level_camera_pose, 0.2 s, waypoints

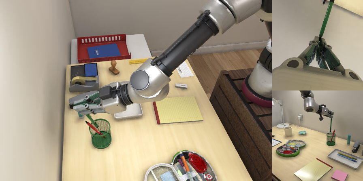R -157 571 467, -89 45 3, 5 18 -98, 4. Camera 833, 2 72 69, 100 -3 0
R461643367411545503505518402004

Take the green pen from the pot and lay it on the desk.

R460641367411545503505518402000
